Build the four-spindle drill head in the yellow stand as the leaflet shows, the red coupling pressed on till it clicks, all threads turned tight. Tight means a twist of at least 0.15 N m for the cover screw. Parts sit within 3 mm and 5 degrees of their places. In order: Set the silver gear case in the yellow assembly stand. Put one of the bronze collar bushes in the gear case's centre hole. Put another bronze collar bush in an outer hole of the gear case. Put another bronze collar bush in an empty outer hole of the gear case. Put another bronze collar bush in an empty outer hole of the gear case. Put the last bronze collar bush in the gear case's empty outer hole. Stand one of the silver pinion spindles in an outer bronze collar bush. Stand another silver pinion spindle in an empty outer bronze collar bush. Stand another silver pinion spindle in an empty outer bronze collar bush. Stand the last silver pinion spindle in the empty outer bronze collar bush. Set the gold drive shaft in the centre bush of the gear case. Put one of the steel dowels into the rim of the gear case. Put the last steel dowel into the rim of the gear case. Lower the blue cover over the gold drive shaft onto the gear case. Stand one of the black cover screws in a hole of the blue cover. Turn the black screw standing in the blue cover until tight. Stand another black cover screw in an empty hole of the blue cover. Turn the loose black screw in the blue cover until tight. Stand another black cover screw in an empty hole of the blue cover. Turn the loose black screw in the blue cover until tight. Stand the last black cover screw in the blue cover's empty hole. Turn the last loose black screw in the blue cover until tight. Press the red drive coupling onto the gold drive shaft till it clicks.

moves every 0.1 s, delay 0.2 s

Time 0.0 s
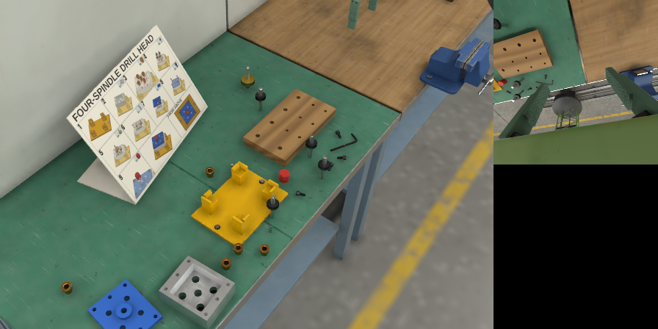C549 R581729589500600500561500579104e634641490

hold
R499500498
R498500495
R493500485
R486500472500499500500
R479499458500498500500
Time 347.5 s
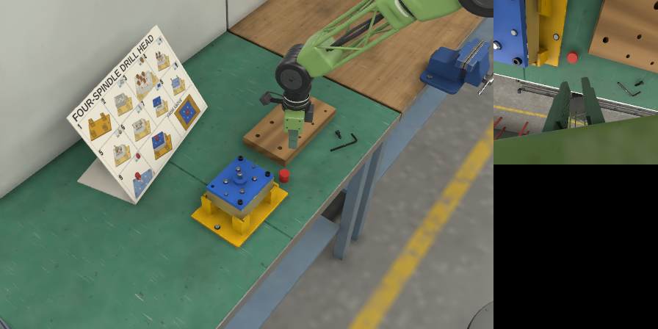C549 R532768503502600494502506600021e609625475

R522500525497467502500
R522501525497467502500
R521500525497467502500
R521500525497467503500
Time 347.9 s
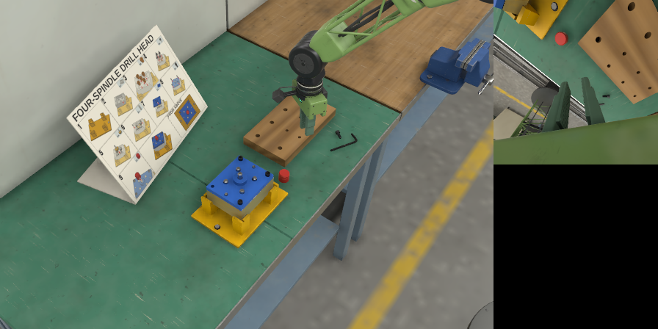C549 R542768514503600491453509588021e614624483

R521500525498467503500
R521500525498467503500
R521500525497467503500
R522501525497467503500
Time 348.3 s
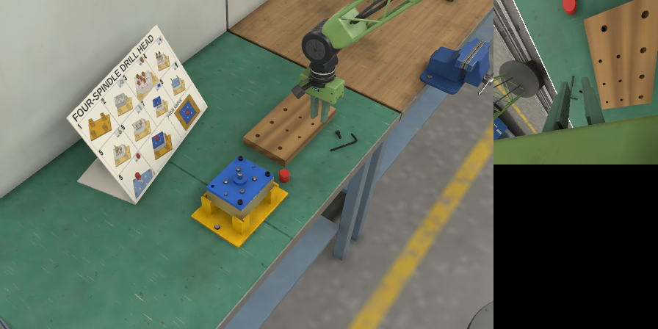C549 R551768525504599488416509553021e619623491

R522506525497467504500
R521513525497467504500
R520523524497468504500
R518534521497472504500
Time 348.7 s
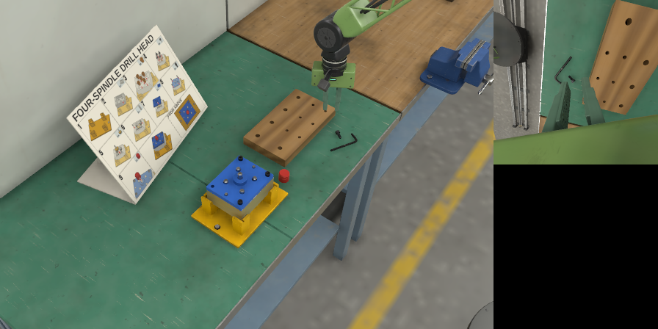C549 R560771536505599485400505505021e623625499

R514540517498478503500
R509539511499486502500
R504531504499493501500
R502518501500498500500
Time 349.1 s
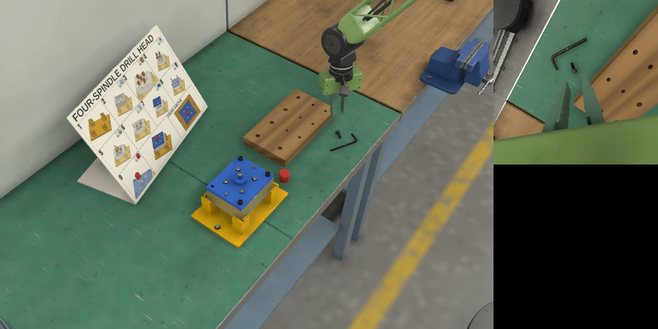C549 R566787544505598483404500472021e620634510

R500508500
hold
hold
hold
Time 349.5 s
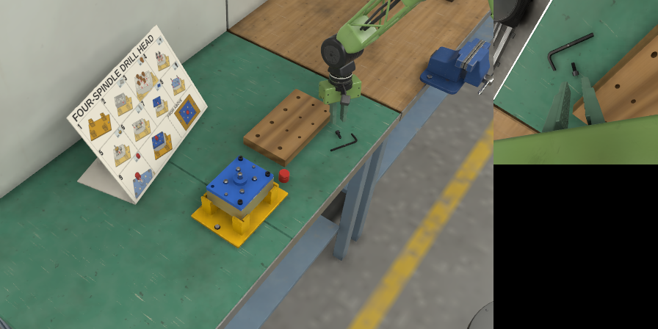C549 R567792544505598483405500470021e618637512

hold
hold
R500502500500499500500
R500505499500498500500
R501510498
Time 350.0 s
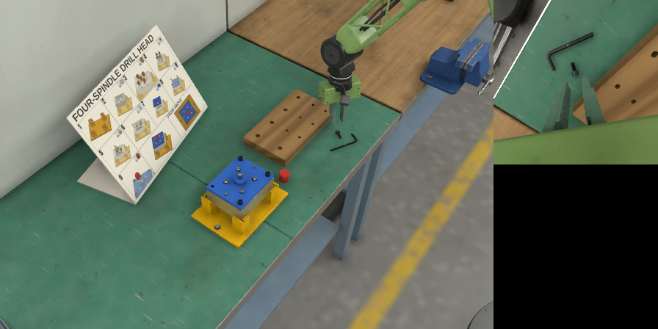C549 R567792544505598484405500470021e618638512

R501515497
R501518497
R501517497
R501512498
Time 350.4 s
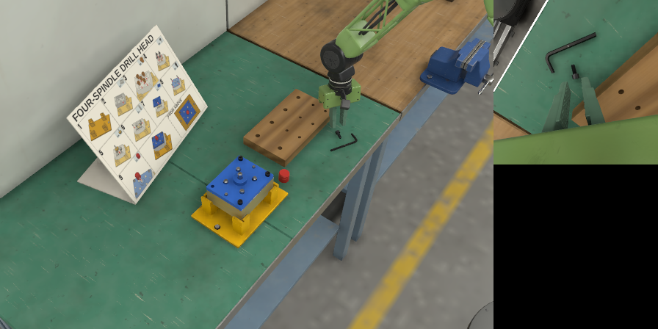C549 R567798543506598484405500468021e615641513

R500506499
hold
R500500500
R500500500500500500479
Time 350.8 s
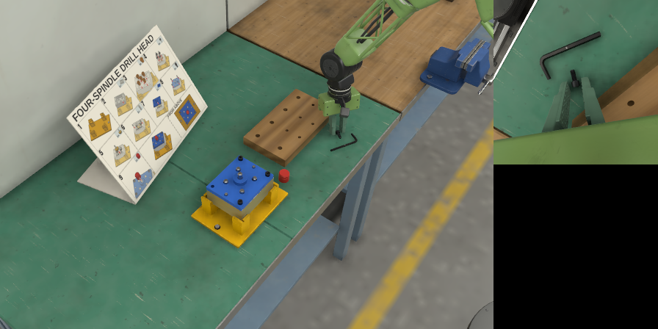C549 R567802542506598483405500468021e614643514

hold
hold
hold
hold
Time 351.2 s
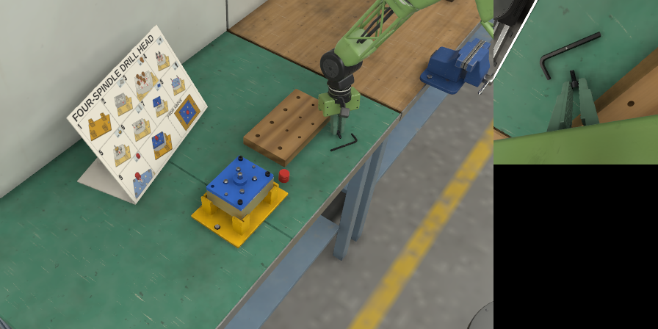C549 R567802542506598484405500468012e614643514

hold
hold
hold
R498496498500501500500
R495490496499504499500
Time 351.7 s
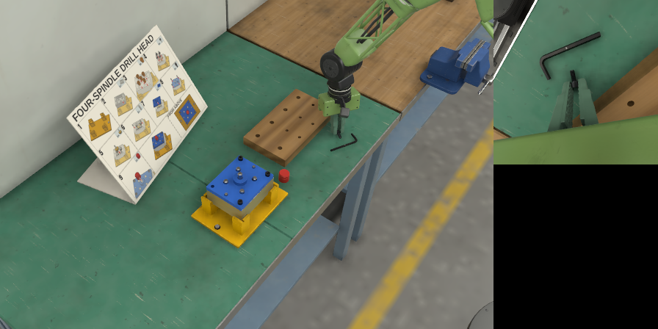C549 R567802542506598484405500468011e614643514

R488476490497512497500
R481462484494520495500
R475452477493526492500
R470449473492531490500
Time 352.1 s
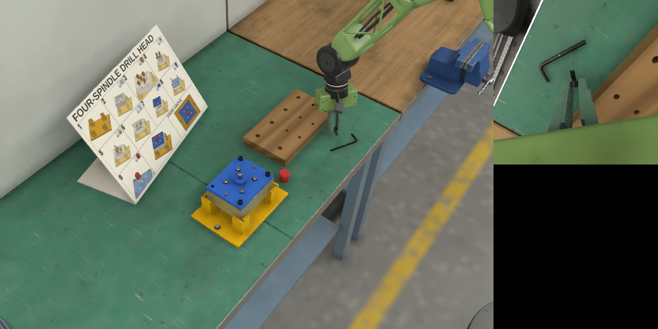C549 R562792538507597478401503486011e615639509

R467451471491533488500
R466456471491533487500
R466470471491533485500
R467484470491532483500
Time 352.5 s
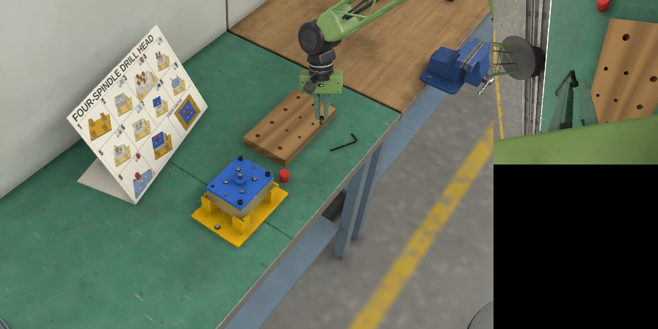C549 R548770526509593463408522532011e614634501

R466494471492531482500
R466497471492531481500
R466499471492530480500
R467499471492529479500
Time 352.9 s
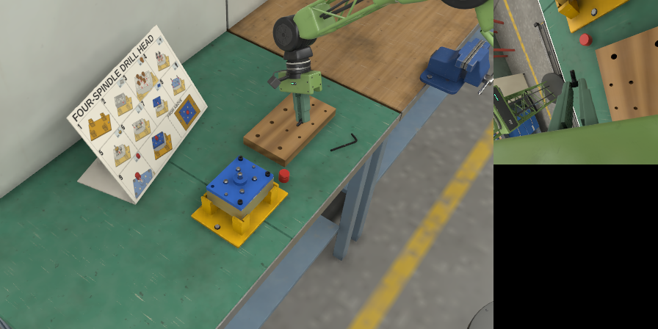C549 R536765514512586450437545563011e608639499

R466498470493529478500
R466498471493528476500
R467498472493526475500
R467499472493525474500
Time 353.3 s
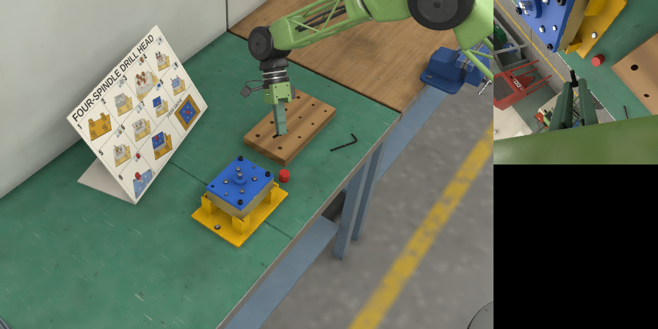C549 R521764501514576436487565575011e598650497

R467498472493524473500
R466498472494523472500
R467498473494522471500
R468497473494520471500
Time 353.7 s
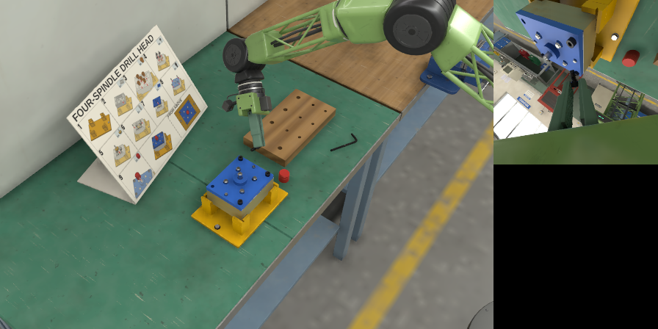C549 R504763487516561423548563561011e585667493

R468498473494519471500
R468498473494518471500
R468497475495516470500
R469498476495514470500
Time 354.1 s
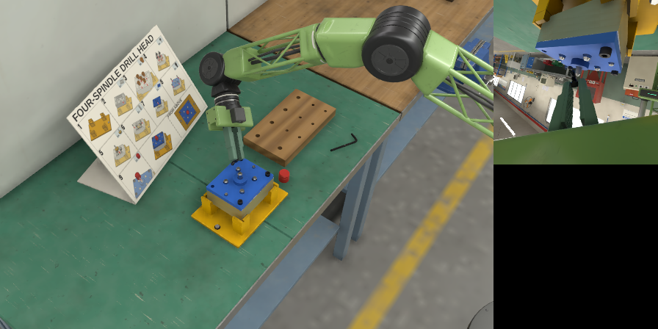C549 R490761475517547414586536537011e576682489

R476503480495512476500
R483508486496508483500
R490510493498504490500
R495511497
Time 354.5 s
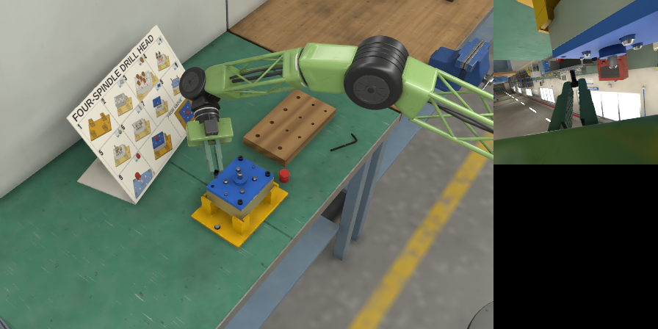C549 R480762466518536408598503520011e569697486

R500506499500501500500
R500503500
hold
hold
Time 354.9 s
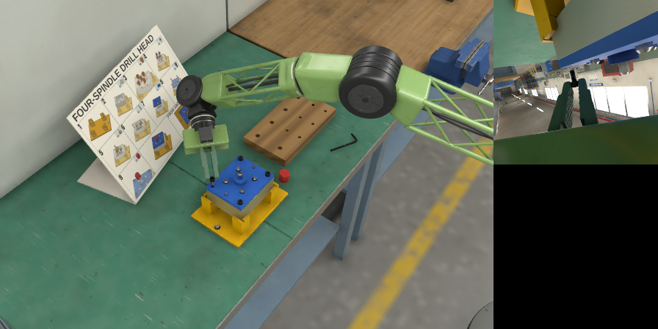C549 R478765465517535408598500519011e568700486

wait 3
R500501501
R500503501
R500504501
R500504500
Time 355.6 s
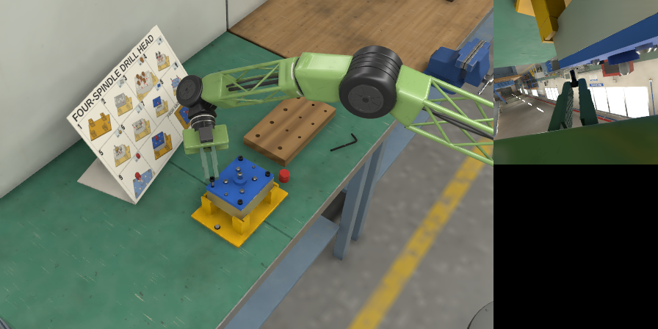C549 R478766465517535408598500519011e568701486

R500504500
R500505500
R500505500
R499504500
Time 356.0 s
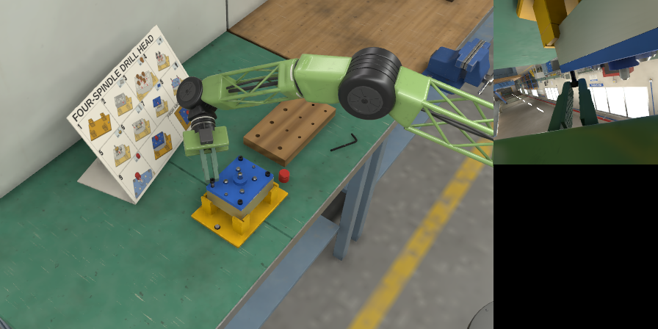C549 R478768465517535408598500519011e568702486

R499504500
R500504500
hold
R500501500
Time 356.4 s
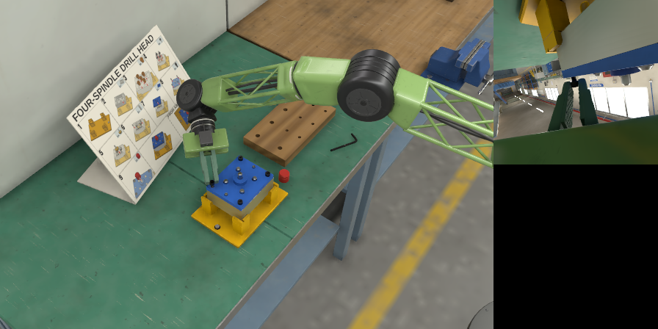C549 R478770465518535408598500519012e567704486

R500501500500500500510
R500501500500500500508
hold
hold
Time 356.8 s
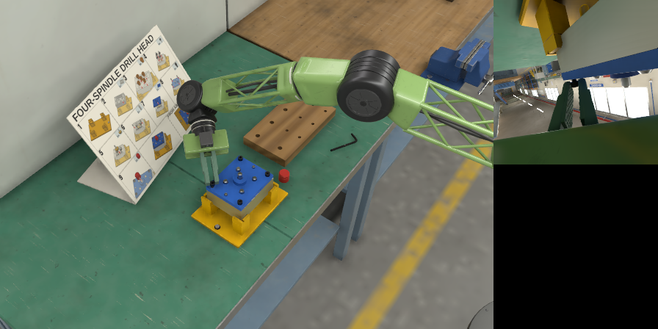C549 R478770465518535408598500519015e567704486

hold
hold
R500495500501500502500
R500488500501498505500
R500479500502495511500
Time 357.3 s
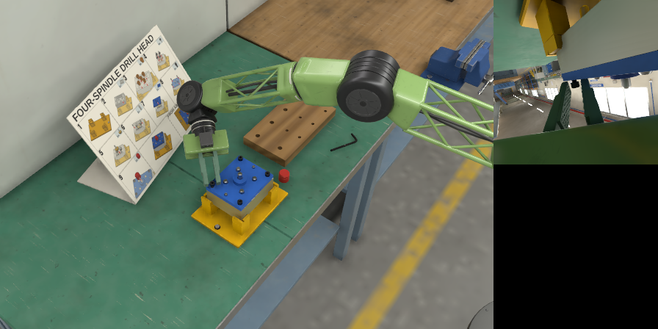C549 R478770465517535408598500519019e567702486

R499477500503492519500
R501483500503489526500
R500494500504486530500
R500502500505483532500
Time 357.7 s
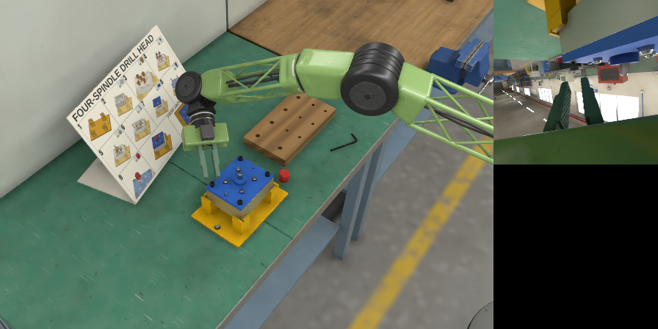C549 R478762465517542411594522528019e569693484

R500502500505482532500
R500503501505481531500
R500504501505479530500
R500502500506478530500
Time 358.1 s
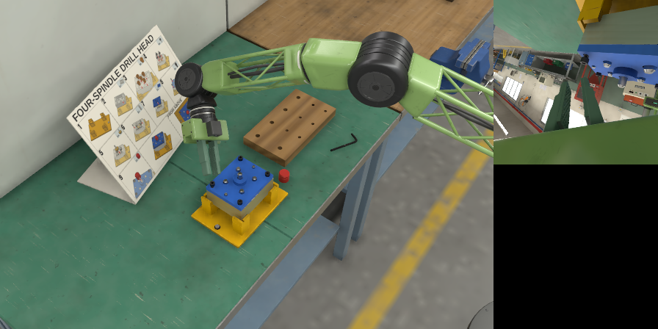C549 R478762466515555418563558551019e571686481

R500502501506477529500
R500502501506476528500
R499502501506475527500
R500502501506474526500
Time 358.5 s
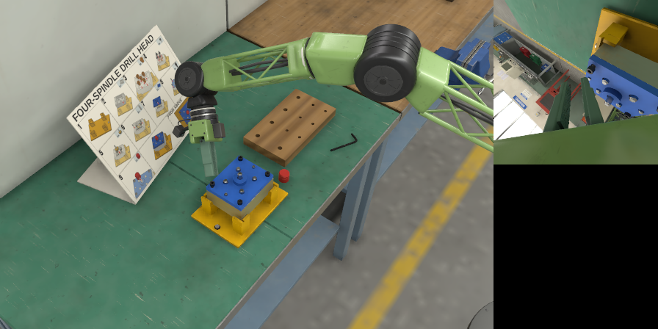C549 R478763466514568428511571569019e573679477

R499503501506473525500
R500502501507472524500
R500502501507472523500
R500502502507471521500
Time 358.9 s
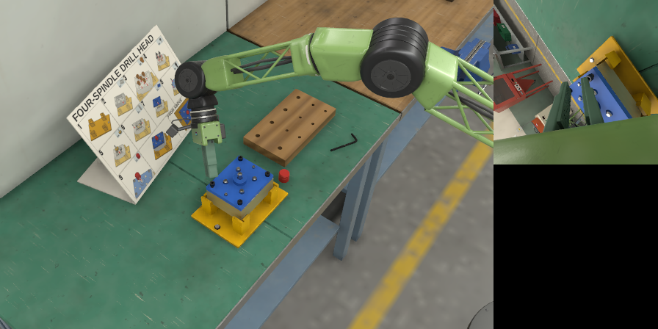C549 R478764466512577438463562569019e574674474

R500502502507470520500
R499502501507469519500
R500501502508468518500
R500501502508468517500
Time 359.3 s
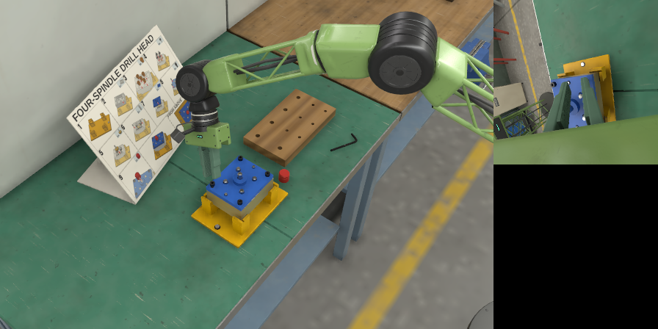C549 R478765467509587451419535547019e575667469

R500501502508467515500
R499502502508467514500
R499500501508466513500
R500500502509466511500
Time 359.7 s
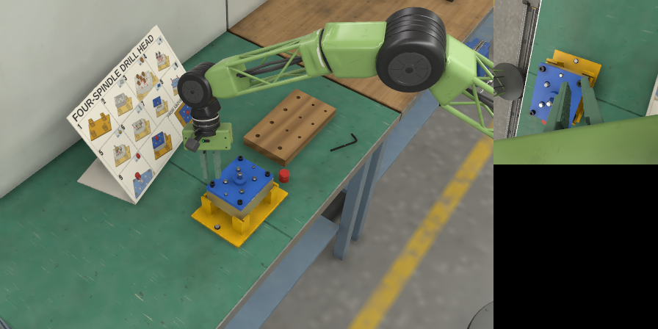C549 R478766468507594467400506496019e577661463

R500501503509466510500
R500501502509465509500
R500500502510465507500
R499500501510466505500
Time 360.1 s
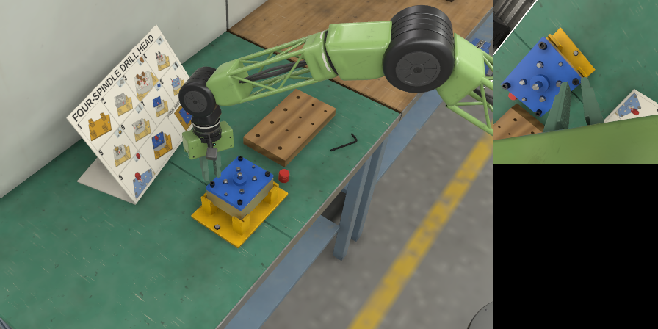C549 R478766469504598480412494452019e579657459

R499502502509469504500
R500505502507476503500
R500509501504484502500
R500512500502491501500
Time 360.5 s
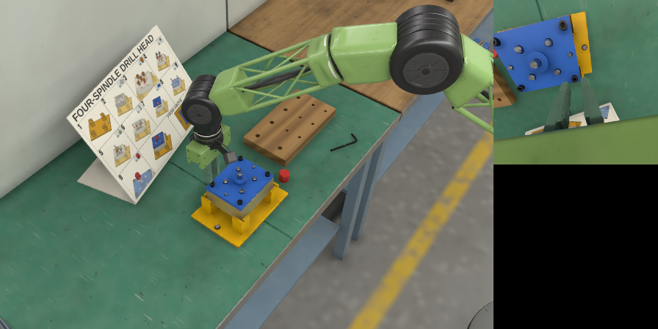C549 R477767470501600497452498412019e580654453

R500510500
R500506500
hold
hold
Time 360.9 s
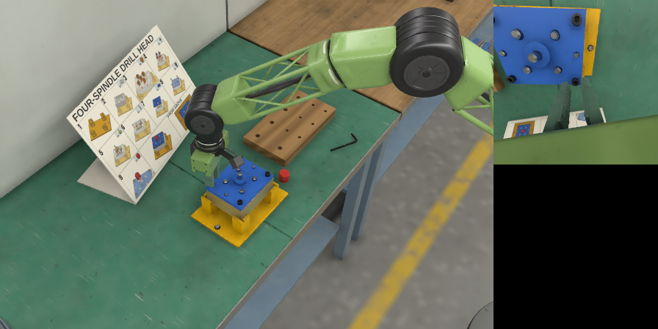C549 R477771470500600500463500407019e579655452

hold
hold
R500502500
R500504500
R500505500
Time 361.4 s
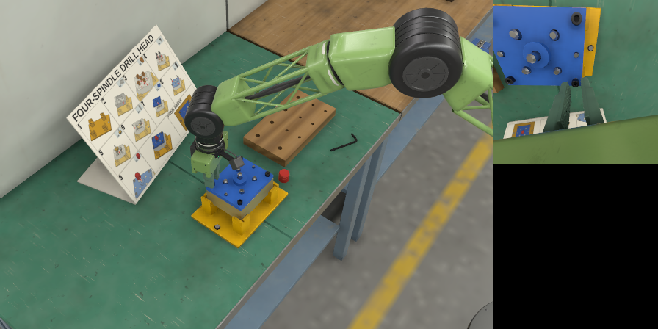C549 R477771470500600500463500407019e579655453

R501505501
hold
R500501500501500500481
hold
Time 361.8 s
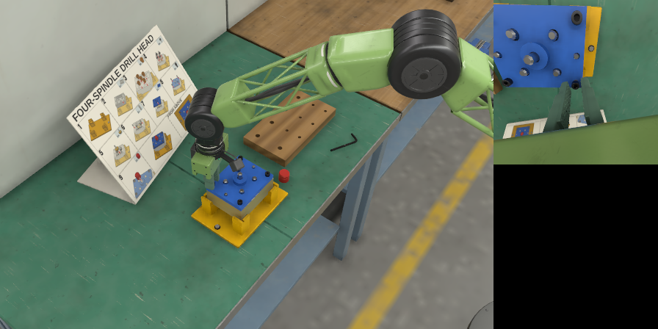C549 R478773470500600500463499407019e578656453

hold
hold
hold
hold
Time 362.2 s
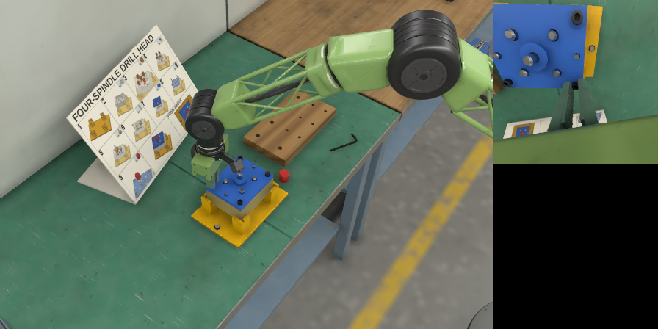C549 R478774470500600500462500407011e578656452

R500500500499502500500
R500500500499517500500
R500500500500533499500
R500500500500539499500
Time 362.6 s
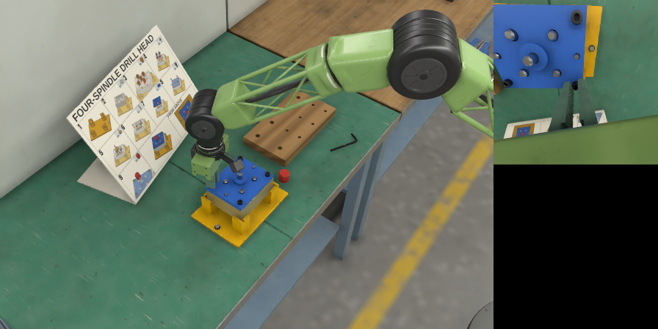C549 R478774470500600500458500409010e578656453

R500500500500540500500
R500500501500540500500
R500500501500540500500
R500500500501540500500
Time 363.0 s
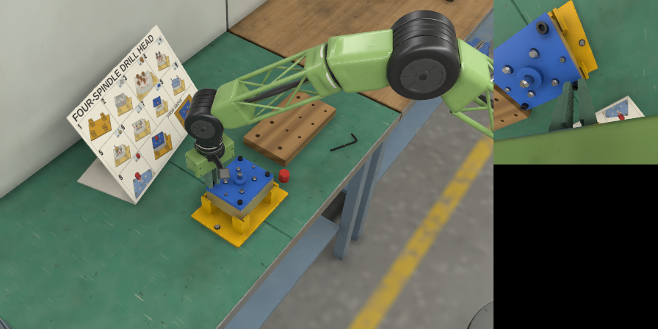C549 R478774470500600500414500448010e578656453

R500500500501540500500
R500500500500541500500
R500500501500541500500
R501500501500540500500
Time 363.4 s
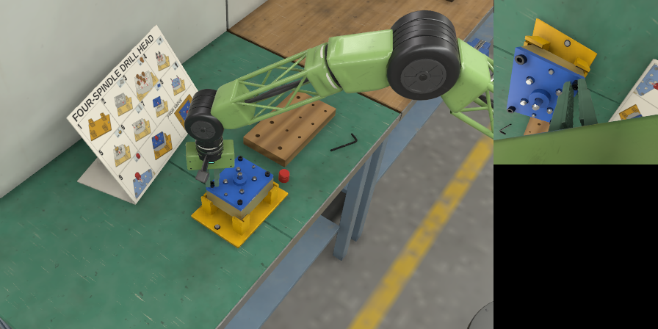C549 R477774470500600500400500508010e578656453

R501500501500540500500
R501500500500540500500
R501500500500540500500
R501500500500541500500
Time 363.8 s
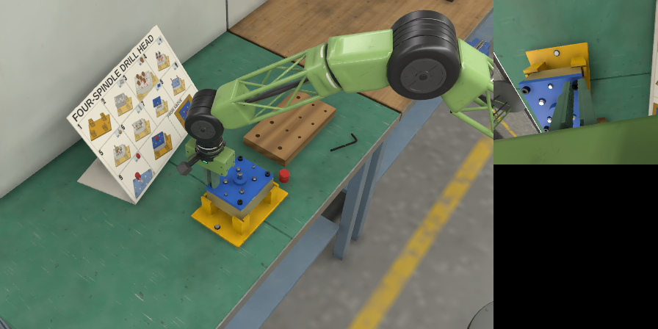C549 R477774470500600500423500564010e578656453

R501500500500541500500
R501500500500540500500
R501500500500540500500
R501500500500540500500
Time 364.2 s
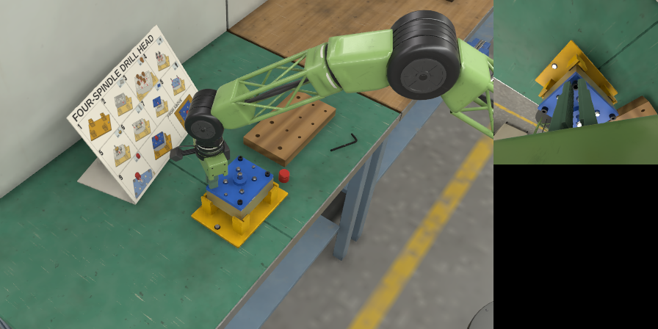C549 R477774470500600500476500597010e578656453

R501500500500540500500
R501500500500540500500
R501500500500541500500
R501500500500541500500
